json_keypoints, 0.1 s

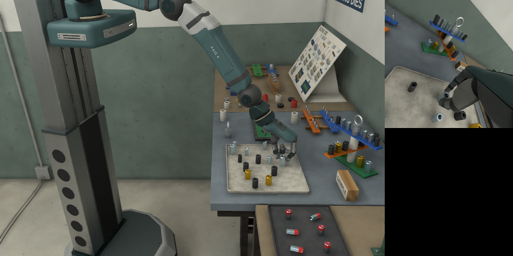R 749 -33 40, 1 5 -100, 99 -14 0, 8, tips 15 30 125, 15 61 126, 7 43 75. Base. Camera 844 -1046 662, -33 82 -46, 93 35 -4
{"arm": {"points": [748.3, -39.1, 159.8, 735.6, -30.8, 40.0, 762.9, -34.8, 40.0], "thumb": [15.3, 29.7, 124.8], "index": [15.4, 61.4, 126.0], "middle": [6.6, 43.1, 74.5]}, "base": [0.0, 0.0, 0.000]}

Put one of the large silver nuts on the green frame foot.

{"arm": {"points": [748.1, -39.0, 159.4, 739.1, -31.4, 39.6, 758.9, -34.3, 39.6], "thumb": [15.3, 35.7, 122.9], "index": [16.4, 53.4, 124.0], "middle": [6.6, 43.1, 71.5]}}
